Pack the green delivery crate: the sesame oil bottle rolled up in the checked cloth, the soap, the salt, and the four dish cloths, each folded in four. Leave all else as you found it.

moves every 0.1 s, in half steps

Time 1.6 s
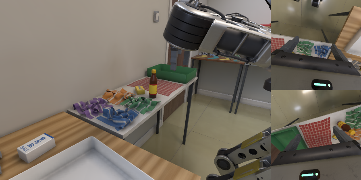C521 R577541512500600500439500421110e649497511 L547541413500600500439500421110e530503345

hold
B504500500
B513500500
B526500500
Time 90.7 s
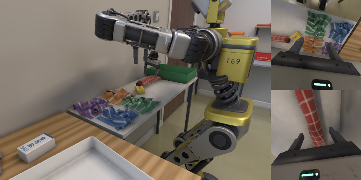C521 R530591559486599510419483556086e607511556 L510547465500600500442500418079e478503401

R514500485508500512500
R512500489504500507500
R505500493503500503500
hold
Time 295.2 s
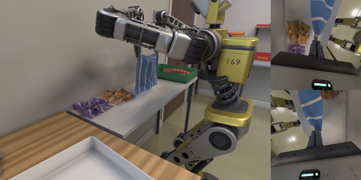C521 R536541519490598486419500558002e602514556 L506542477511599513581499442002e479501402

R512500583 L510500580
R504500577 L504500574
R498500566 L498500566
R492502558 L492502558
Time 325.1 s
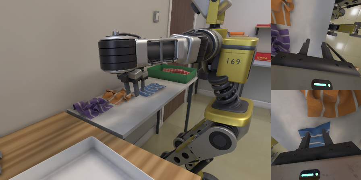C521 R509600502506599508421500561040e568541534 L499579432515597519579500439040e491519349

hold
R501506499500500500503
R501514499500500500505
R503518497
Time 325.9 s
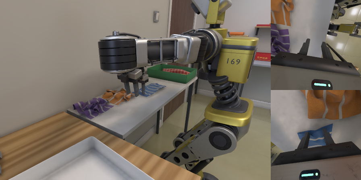C521 R510605501506599508421500561045e568543534 L499579432515597519579500439040e491519349

R500504500500500500503
R500500500
hold
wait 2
R500502500
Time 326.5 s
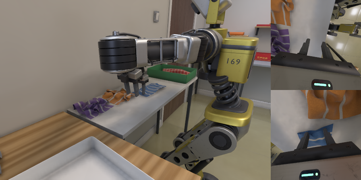C521 R510605501506599508421499561048e568543533 L499579432515597519579500439040e491519349

R501506501
R501510501
R501510501
R500510500500500500497
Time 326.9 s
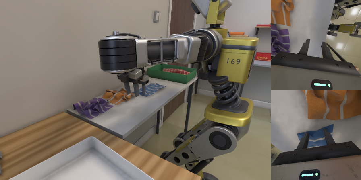C521 R510606501506599508421499561048e568544533 L500579432515597519579500439040e491519349

hold
R501510501501500499496
hold
hold
R500508500
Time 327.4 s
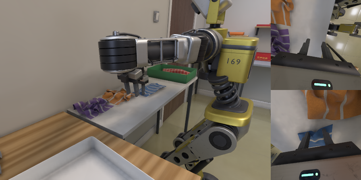C521 R510606501506599509421499561042e568544533 L500579432515597519579500439040e491519349

R500508500500500500494
hold
hold
hold
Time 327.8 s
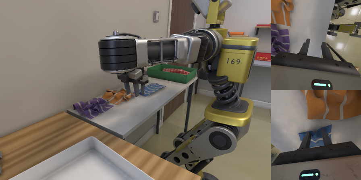C521 R510606501506599509421499561036e568544533 L500579432515597519579500439040e491519349

R501510501500500500495
hold
R501508501
hold
R501508501500500500495
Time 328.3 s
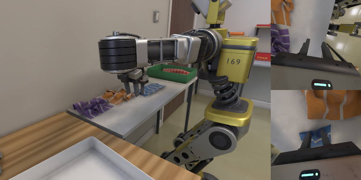C521 R510606501506599508421499561027e568544533 L500579432515597519579500439040e491519349

hold
hold
hold
R503510500501502499495
hold
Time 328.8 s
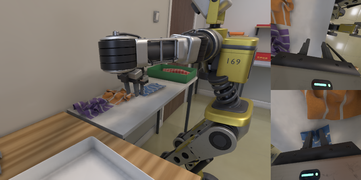C521 R510606501506599509421499561023e568544533 L500579432515597519579500439040e491519349

hold
hold
R501508501499500499494
hold
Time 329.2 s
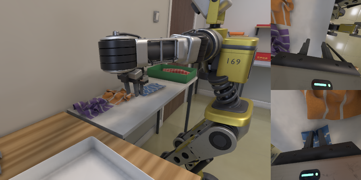C521 R510606501506599508421500561017e568544533 L500579432515597519579500439040e491519349

R501510501
hold
R503510500500500500496
hold
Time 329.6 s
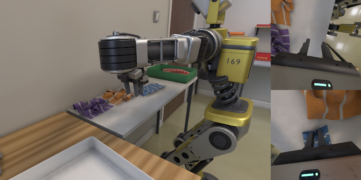C521 R510606501506599508421499561014e568544533 L500579432515597519579500439040e491519349

hold
hold
R503512500501500499495
hold
hold
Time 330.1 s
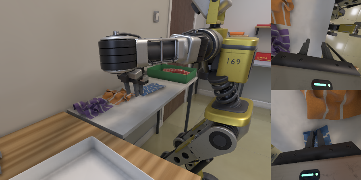C521 R510606501506599509421499561011e568544533 L500579432515597519579500439040e491519349

R501510501
R501510501499500499495
R501510501499500499495
hold
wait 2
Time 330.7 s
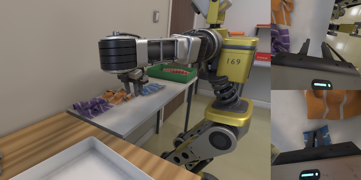C521 R510606501506599508421500561008e568544533 L500579432515597519579500439040e491519349

hold
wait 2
R501496501497500503500
R503488503494500505500
R504476504491500508500
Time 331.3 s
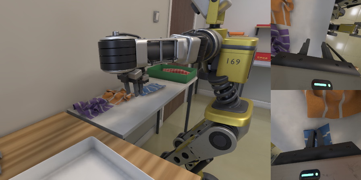C521 R510605502504600505421500561008e570543535 L499579432515597519579500439040e491519349

R505464506487498509500
R506458510484498512500
R509460513482500513500
R515464516481500514500
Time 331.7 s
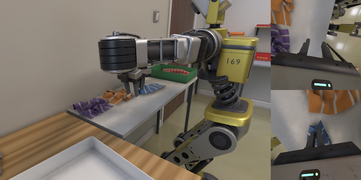C521 R512597503496600495421500561008e577542541 L499579432515597519579500439040e491519349

R517466519481500514500
R518468524481500514500
R518472524481500514500
R520476525481500514500
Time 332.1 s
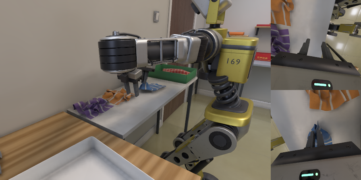C521 R516589509484596480421499561008e590541548 L499579432515597519579500439040e491519349

R521478527481500514500
R522480531481500514500
R524486533481500512500
R524490533482500513500
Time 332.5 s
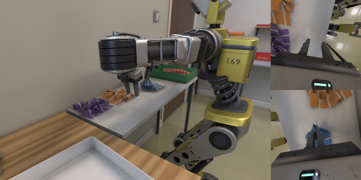C521 R521585515474590466421500561008e603542553 L499579432515597519579500439040e491519349

R525494531482500513500
R525496531482500513500
R524496533482500513500
R525498534482500513500
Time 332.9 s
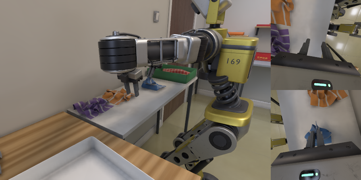C521 R526584522465582455421500561008e616543554 L499579432515597519579500439040e491519349

R526500533484500512500
R525506531484500512500
R524510533484500512500
R524516533484500512500
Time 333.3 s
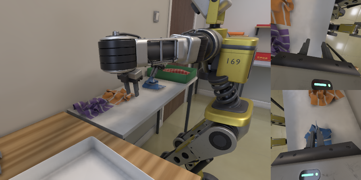C521 R532586529458573446421500561008e626543553 L499579432515597519579500439040e491519349

R524518530485500510500
R522520528485500510500
R521522527485500510500
R521526527487500509500
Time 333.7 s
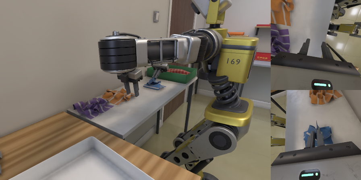C521 R537590535453563438421500561008e631546552 L499579432515597519579500439040e491519349

R520528525490500509500
R520528525491500508500
R518528524491500505500
R513524518493500504500
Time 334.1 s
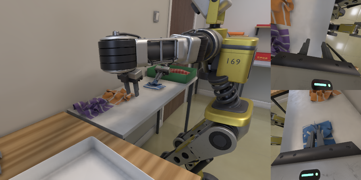C521 R541596541449556434421500561008e633548550 L499579432515597519579500439040e491519349

R509520513497500503500
R507512507
hold
hold
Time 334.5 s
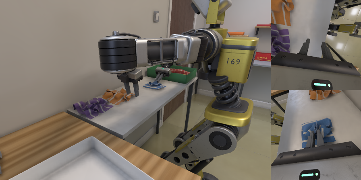C521 R542598542449555434421500561008e633550549 L499579432515597519579500439040e491519349

hold
hold
R497492497
R493486493503500497500
R491478487506500495500
